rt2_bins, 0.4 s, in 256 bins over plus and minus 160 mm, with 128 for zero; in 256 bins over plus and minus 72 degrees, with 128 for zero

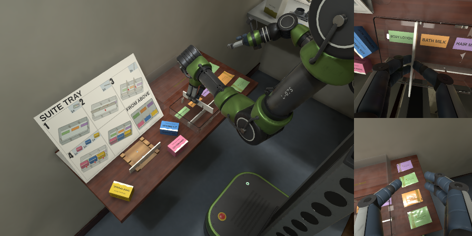R 502 -241 201, 75 -13 -64, -17 -99 0, 44, tips 0 -31 145, 12 30 147, -12 30 147. L 479 48 85, -6 11 -99, 0 -99 -11, 0, tips 0 6 144, 12 -8 146, -12 -8 146. Base. Camera 56 664 895, 40 -47 -79, -74 -67 2

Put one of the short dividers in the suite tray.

0 128 128 128 128 128 128 167 128 128 128 128 128 128 128 128 128 130 128 120 129 128 128 254 128 128 128 128 128 128 128 128 128 128 128 128
